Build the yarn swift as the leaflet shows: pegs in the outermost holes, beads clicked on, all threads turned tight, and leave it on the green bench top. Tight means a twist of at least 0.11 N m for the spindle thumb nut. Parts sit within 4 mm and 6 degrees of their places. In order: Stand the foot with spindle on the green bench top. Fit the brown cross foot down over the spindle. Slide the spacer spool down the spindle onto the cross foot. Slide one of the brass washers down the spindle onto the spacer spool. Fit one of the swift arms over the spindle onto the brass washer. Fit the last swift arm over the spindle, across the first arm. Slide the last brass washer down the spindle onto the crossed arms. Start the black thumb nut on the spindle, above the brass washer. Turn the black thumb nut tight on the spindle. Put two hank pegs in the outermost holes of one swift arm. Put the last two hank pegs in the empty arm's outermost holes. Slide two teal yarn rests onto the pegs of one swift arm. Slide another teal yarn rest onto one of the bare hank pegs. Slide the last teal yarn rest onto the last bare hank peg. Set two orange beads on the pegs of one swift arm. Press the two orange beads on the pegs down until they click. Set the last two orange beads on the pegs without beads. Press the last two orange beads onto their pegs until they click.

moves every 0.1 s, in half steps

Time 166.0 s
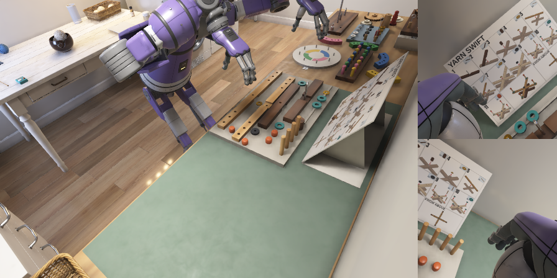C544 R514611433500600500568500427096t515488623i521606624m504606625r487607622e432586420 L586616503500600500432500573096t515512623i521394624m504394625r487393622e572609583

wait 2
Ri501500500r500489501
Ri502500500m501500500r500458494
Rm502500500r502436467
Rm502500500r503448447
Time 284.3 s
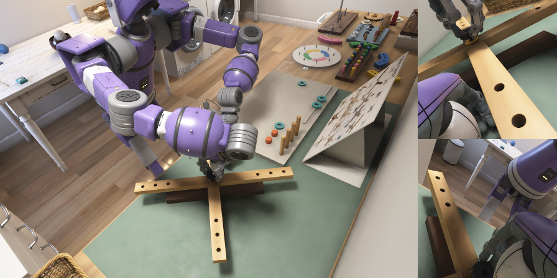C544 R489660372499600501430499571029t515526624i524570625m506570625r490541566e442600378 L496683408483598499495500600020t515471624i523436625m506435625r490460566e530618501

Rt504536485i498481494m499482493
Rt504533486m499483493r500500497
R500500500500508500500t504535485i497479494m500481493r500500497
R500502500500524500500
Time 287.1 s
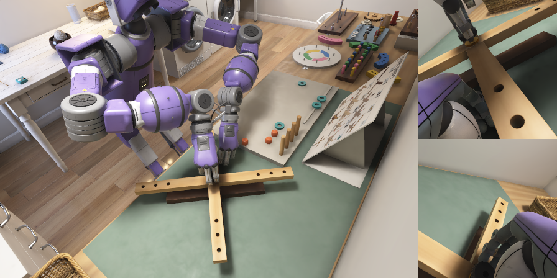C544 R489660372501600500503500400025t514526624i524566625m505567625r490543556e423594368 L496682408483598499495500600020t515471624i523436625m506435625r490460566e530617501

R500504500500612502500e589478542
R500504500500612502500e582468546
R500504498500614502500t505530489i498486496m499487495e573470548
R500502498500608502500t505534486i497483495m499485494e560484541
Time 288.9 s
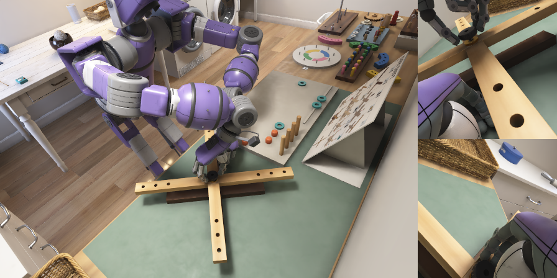C544 R489661372499600499405499468037t515521624i523574626m505573625r490542556e444589380 L496683408483598499495500600020t515471624i523436625m506435625r490460566e530618501

Ri500503500r500500506
R500500500500498500500t500499500r500499506
R500498498500486500500
R500496498500470500500
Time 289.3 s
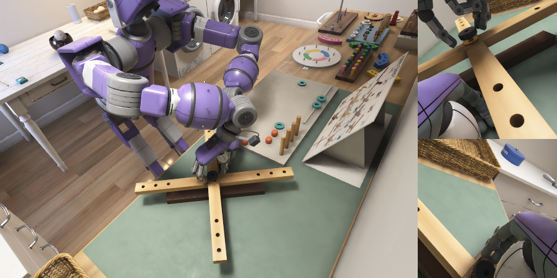C544 R489661372499600499406499466046t515516624i523577626m506577625r490541564e444588380 L496683408483598499495500600020t515471624i523436625m506435625r490460566e530618501

R500496498500440500500r500500502e483470494
R500498500500408500500r500500501
R498500500500392502500
R498502500500388502500e444470474
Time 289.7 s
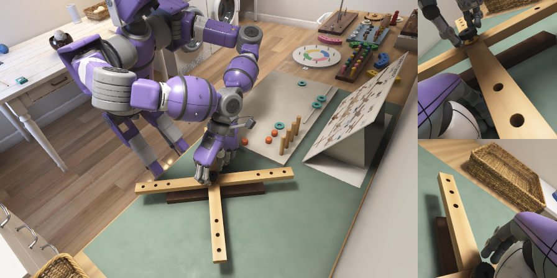C544 R489660372499600499445499417046t515516624i523577626m506577625r490540566e437582377 L496683408483598499495500600020t515471624i523436625m506435625r490460566e530618501

R500500500500390500500e430484467
R500498502500390500500
R500498502500390500500e401514458
R500500500502390500500
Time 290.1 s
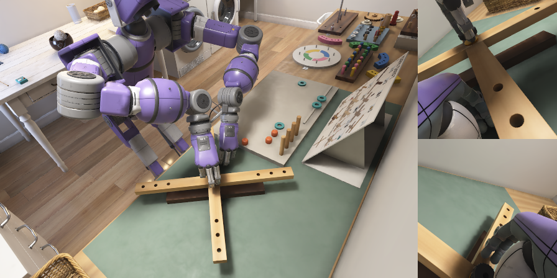C544 R489660372500600499514499401046t515516624i523577626m506577625r490540566e420581369 L496683408483598499495500600020t515471624i523436625m506435625r490460566e530618501

R498502500502388500500e383534466
R498500500500388498500
R499500498500400498500
R499502496502414500500
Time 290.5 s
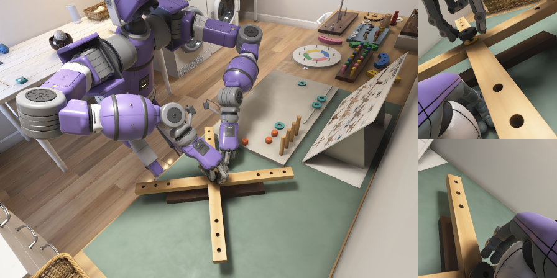C544 R489660372500600499587499450046t515516624i523577626m506577625r490540566e399586364 L496683408483598499495500600020t515471624i523436625m506435625r490460566e530618501

R501502496502424500500
R501500496500430498500
R501500496500436498500e492516498
R501500496500438500500e495536495
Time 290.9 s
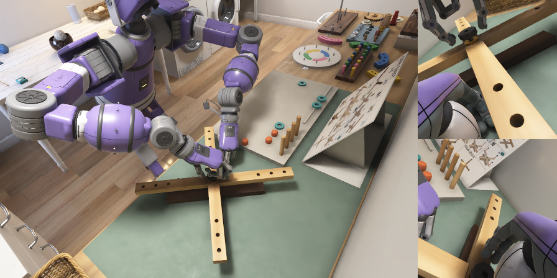C544 R489660372501600500600499495046t515516624i523577626m506577625r490540566e394587364 L496683408483598499495500600020t515471624i523436625m506435625r490460566e530618501

R500500498500436500500
R500500500500430500500
R500500500500424500500
R500500502500416500500
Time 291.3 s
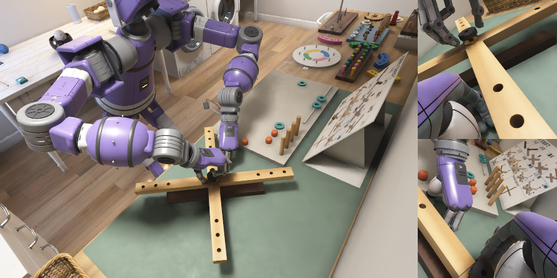C544 R489660372500600501590499544046t515516624i523577626m506577625r490540566e398595363 L496682408483598499495500600020t515471624i523436625m506435625r490460566e530618501

R500500502500402500500e577524504
R502502500500390500500
R502500500500388500500
R501502502500386502500e617510534
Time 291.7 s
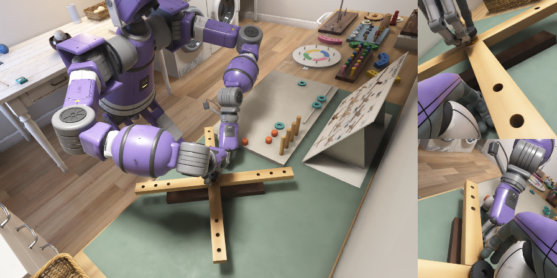C544 R489660372501600501537498593046t515516624i523577626m506577625r490540566e416601366 L496683408483598499495500600020t515471624i523436625m506435625r490460566e530618501

R500500500498388501500
R500498498496388501500e606496548
R500500500498390501500
R500498500498408501500
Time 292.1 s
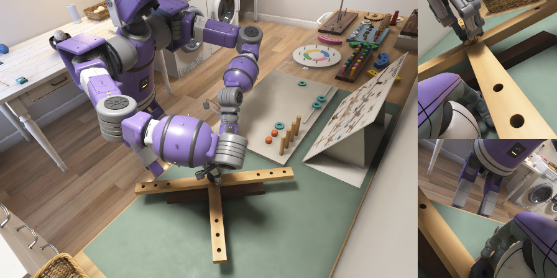C544 R489660372500600502448498585046t515516624i523577626m506577625r490540566e438601375 L496683408483598499495500600020t515471624i523436625m506435625r490460566e530618501

R500500498498450501500
hold
hold
R500500498498500501500t500505500i501495500m500495500
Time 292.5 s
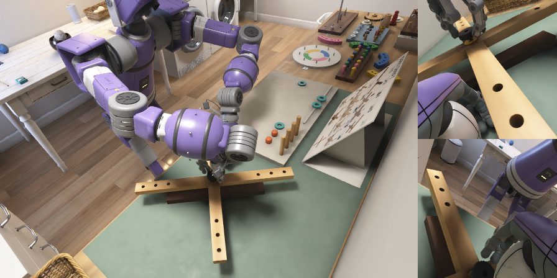C544 R489660372499600502431498572046t515516624i523577626m506577625r490540566e442601378 L496683408483598499495500600020t515471624i523436625m506435625r490460566e530618501

Rt500510500i501489500m500490500
R500500500t500512500i500488500m500488500
Rt500503500i500498500m500499500
Rt501512497i499495498m500496498r500500498
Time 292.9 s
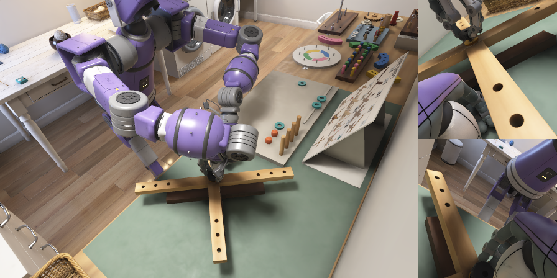C544 R489660372499600501430498572029t515525624i524568626m506569626r490540566e442601378 L496683408483598499495500600020t515471624i523436625m506435625r490460566e530618501

Rt503526491i498488496m500490495r500500497
Rt504536485i497481494m499483493
Rt504533486i497481494r500500497
R500500500500508500500t504535485i497478493m500481493r500500497
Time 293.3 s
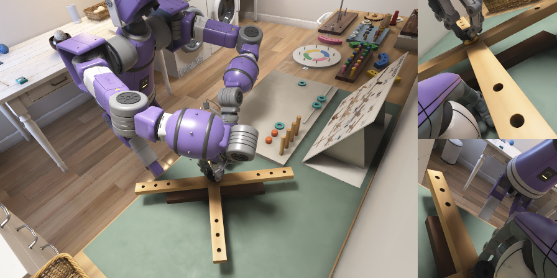C544 R489660372499600501430498572025t515528623i524568625m505568624r490540563e442601378 L496683408483598499495500600020t515471624i523436625m506435625r490460566e530618501

R500504500500524500500
R500506500498548500500m500482493r500500497e474500481
R500506500498580500500t504534485i497480493m499483493
R500506500500604498500t504531487i497482494m499484494r500501497e415498453
